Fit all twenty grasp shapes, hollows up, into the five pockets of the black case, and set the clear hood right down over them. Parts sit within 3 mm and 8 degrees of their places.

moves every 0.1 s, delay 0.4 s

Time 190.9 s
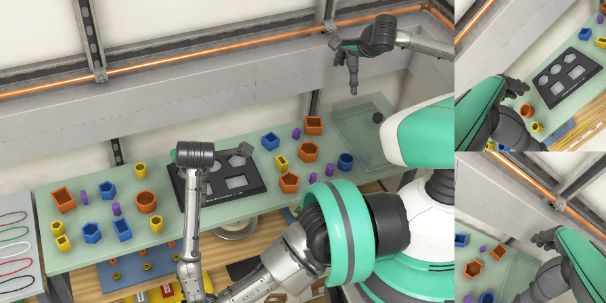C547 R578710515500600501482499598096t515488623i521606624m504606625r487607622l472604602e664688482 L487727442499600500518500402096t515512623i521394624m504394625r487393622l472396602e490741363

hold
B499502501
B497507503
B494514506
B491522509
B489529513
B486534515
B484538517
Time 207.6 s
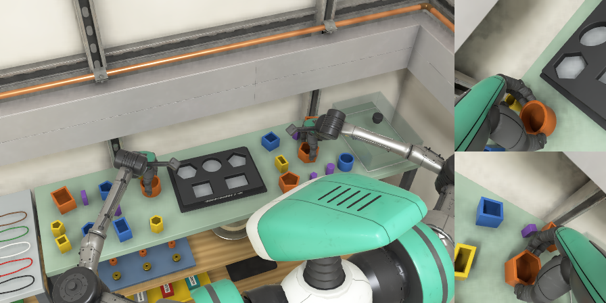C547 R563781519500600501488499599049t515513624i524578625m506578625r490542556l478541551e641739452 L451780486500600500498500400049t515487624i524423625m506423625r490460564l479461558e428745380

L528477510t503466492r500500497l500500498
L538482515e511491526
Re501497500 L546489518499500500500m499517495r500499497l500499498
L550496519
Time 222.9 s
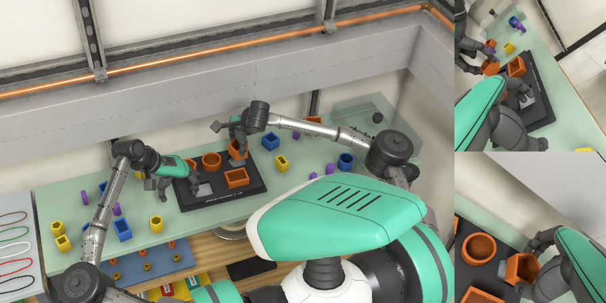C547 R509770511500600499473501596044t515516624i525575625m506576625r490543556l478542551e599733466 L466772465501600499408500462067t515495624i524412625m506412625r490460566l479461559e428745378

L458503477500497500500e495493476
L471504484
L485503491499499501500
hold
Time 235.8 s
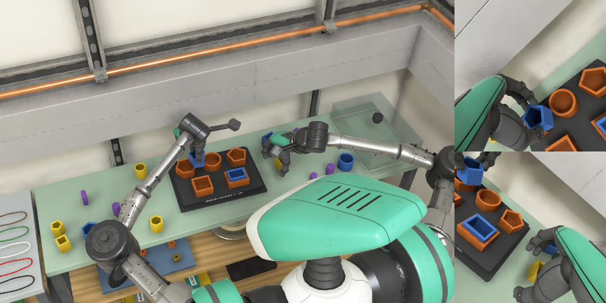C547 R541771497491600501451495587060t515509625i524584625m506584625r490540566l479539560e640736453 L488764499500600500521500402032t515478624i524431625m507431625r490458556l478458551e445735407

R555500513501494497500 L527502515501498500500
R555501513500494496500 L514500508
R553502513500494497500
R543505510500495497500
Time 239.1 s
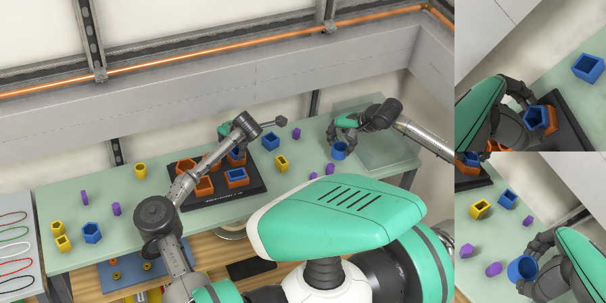C547 R577765508500600501444499583036t515520624i524572625m505571625r490541558l479540553e658734437 L511771509498600501528502404040t516482625i525426626m506427626r490458556l478458551e464736419

R444499498500508500500 L454498468499506499500r500501505e457503464
R444499498501508500500 L454499468499505499500r500500502e461505461
R445499498501508500500 L453500469499505500500r500500501l500500501e465504459
R445500498501508500500 L453499469499506500500t500499500r500500501l500500501e469503457
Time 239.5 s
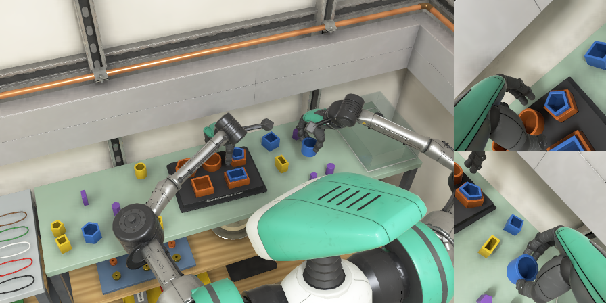C547 R555763507500600500453500588036t515520624i524572625m507572625r490541557l478541551e643733451 L498769500498600502521502402059t515490625i524417626m506417626r490460563l478461557e449737410

R445500498500508500500 L453501468499506500500e472503455
R444499498500507500500 L453499469500506499500e476502454
R444500498500507500500 L453500468499506499500e479501453
R444500498501507501500 L454499469499505499500
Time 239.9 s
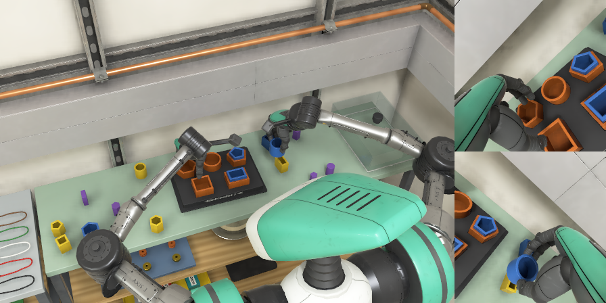C547 R532763507500600500463500593036t515520624i524572625m507572625r490542556l478542551e623732462 L479769488498600501513501401059t515491625i524417626m506416626r490460566l478461559e434738394

R446502498501508501500 L454500469499505500500
R448503499501508500500 L454499469500506500500
R459507499501506500500 L453499468500506500500
R472509499501504501500 L453500468500505500500
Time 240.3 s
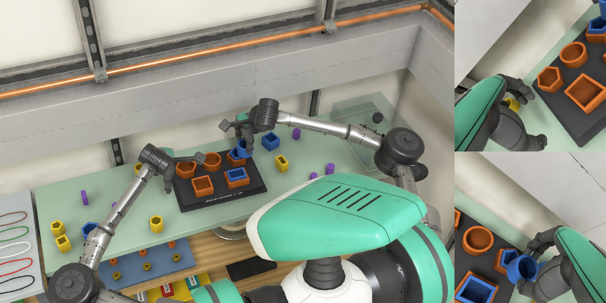C547 R509763506500600500473500596036t515520624i524572625m507572625r490542556l478542551e599729465 L460769475499600501505501400059t515490625i524417626m506416626r490460566l478461559e426739375

R488507500 L454500468499505500500
R497502500500501500500 L455500469499506499500
Rt504532490m499483494r500501500 L455502469499506499500
L456505470500505500500
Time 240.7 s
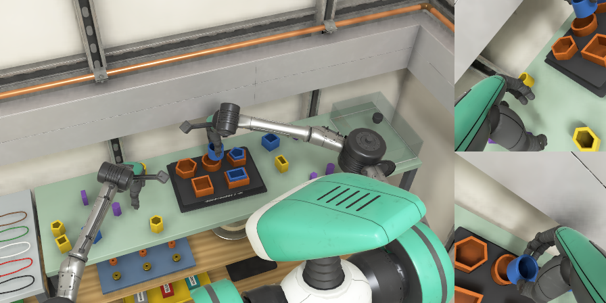C547 R492766506500600500482500598036t515520624i524572625m507572625r490542556l478542551e580729463 L441769463499600501497501400059t515490625i524417626m506416626r490460566l478461559e423739357

L465510476500504500500
L476513484500503500500
L489509492
L496503497
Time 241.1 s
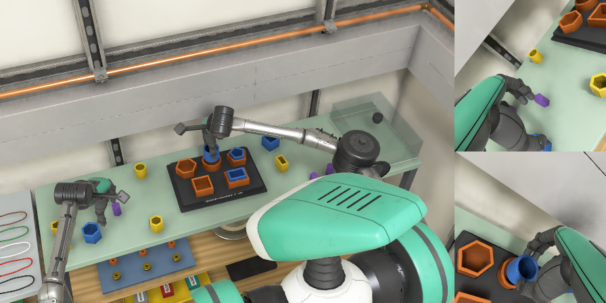C547 R491766506500600500483500599036t515520624i524572625m506571625r490543556l478542551e579729462 L422771451500600500489500401059t515490625i524417626m506416626r490460566l478461559e423737344

hold
hold
R500503500501500500500 L501509500t500495500i500505500m500505500
R501507500 L501516500
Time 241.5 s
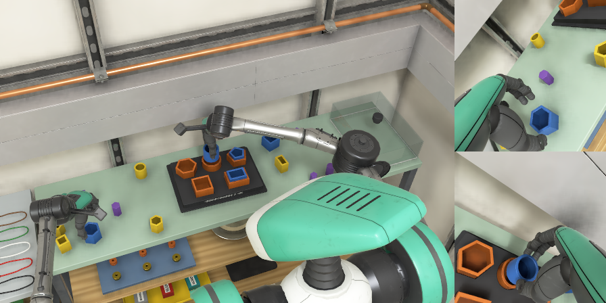C547 R491766506500600500483500599036t516520624i524572625m506571625r490543556l478542551e579729462 L416774446500600500487500401059t515490625i524417626m506416626r490460566l478461559e424737340

R501509500501500500500 L500517500m500505500
R500509500 L500509500t500496500i500505500m500506500
R500511499 L500504500t500496500i500505500m500506500
R500513499 L500501499t500496500i500505500m500506500
R500512499 Lt500496500i500506500m500506500
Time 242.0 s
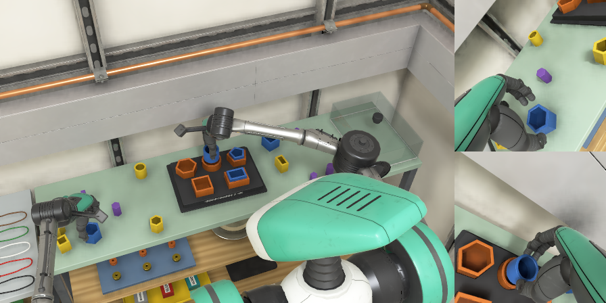C547 R491768506500600501483499599036t516520624i524572625m506571625r490543556l478542551e579730463 L416778446500600500487500401051t515486625i524421626m506421626r490460566l478461559e424737340

R500509500 Lt500499500i500506500m500501500
Li500501500m500502499
Lt501486498i499505499m500506498r500500498l501500499
Lt502473494i499510497m500512496r500500497l501500497
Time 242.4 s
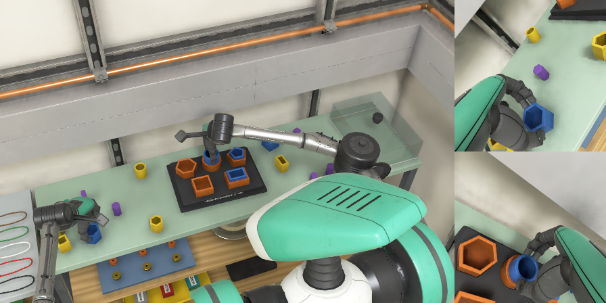C547 R491773506500600502483498598036t516520624i524572625m506571625r490543556l478542551e579732463 L416780446500600500487500401042t515483625i524426626m506427626r490460566l478461559e424737340

Lt503465489i498516495m500516494
Rt501525494i498487497m500488496 L500499500t503467490r500500497
Rt500508499i499496499m500496499 L500494500t503467490i498518496m499518494r500500497l501500498
Rt500499500i500501500m500501500 L501487501500499500500l501499498
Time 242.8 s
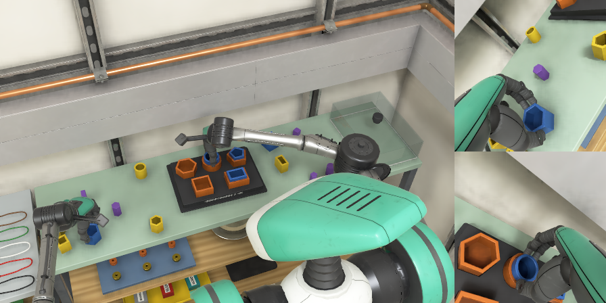C547 R491775506500600502483498598036t516520624i524572625m506571625r490543556l478542551e580733463 L416780446500600500487500401039t515482625i523428626m506428626r490460565l479461559e424737340

Rt500499500 L504479504500493500500r500500497l500500498
R501499499t500499500i500502500m500502500 L509474508500486500500t502467489l500500498
R501492499t500499500i500502500m500503500 L516474514500481500500i499517495r500499497l500500498
R503486501t500495499i500506500m500506500r500499501l500499501 L523477520500480500500e497498519
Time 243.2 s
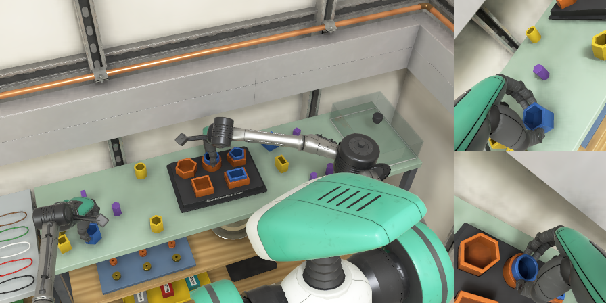C547 R491775506500600502483498598038t515519625i524572625m506571625r490543556l478542551e580733463 L416779446500600500487500401037t516480625i523428625m506429625r490460562l479461556e424737340

R513486505501495501500t500495500i500506500m500506500r500499504 L527483525500481500500r500499498l500499498
R526492509501491501500t500497500i500504500l501498505 L529488527500481500500
R538496513502488501500r500499507l501499504 L531494527500481500500r500499498
R544497514502487501500t500501500l501498504 L532496528500480500500
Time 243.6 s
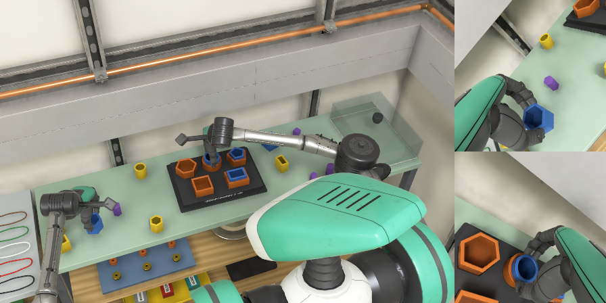C547 R491772506500600502483498598044t515516624i524576625m506576625r490542556l478541551e580731463 L422768451500600500511500401037t515481624i524429626m506429626r490459558l479460553e423737344

R547500514502487501500t500501500r500499505l500500504 L531498527500480500500r500499499l500499499
R546505515501488501500r500500502l500500504 L530499527500481500500e506499544
R544510518501488501500r500500502l500500502 L530499527500481500500r499498499
R542512521501488501500l501500501 L530499528500480500500
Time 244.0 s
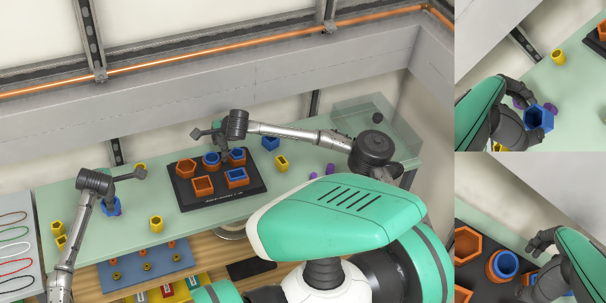C547 R502770510499600504470496595052t515513624i524580625m506580625r490541562l479540555e597732466 L432765461500600500533500406037t515481624i524429626m506429626r490459557l478459552e423738358

R539510526502488501500 L531500527500480500500
R536509529502488501500 L531500527500481500500
R528504527501490501500 L531500527500481500500
R520500521501493501500 L530500527500481501500
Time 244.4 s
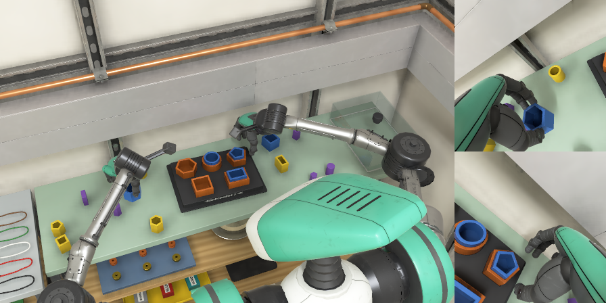C547 R523773518496600506452493587051t515514624i524580625m506580625r490541566l478539559e616735464 L446765473500600501561500421037t515481624i524429626m506429626r490457556l478458551e426737377

R509497512 L530500527500481501500e532493543
R503498504 L530500526500481500500
R500499500 L530500526501480500500
L529502525501481500500
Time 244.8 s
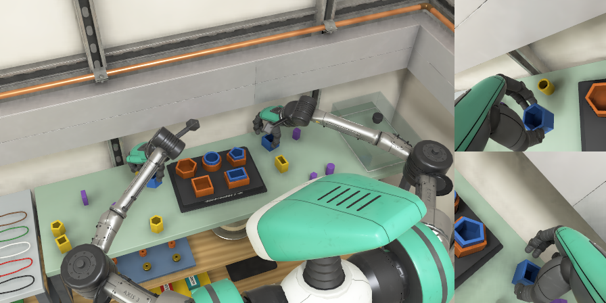C547 R534775527495600507441491580051t515514624i524580625m506580625r490541566l479539559e624738461 L456765483500600501578500438037t515481624i524429626m506429626r490457556l478458551e436737396

L523503521500485501500
L517503514500489500500
L508502507501494500500
hold
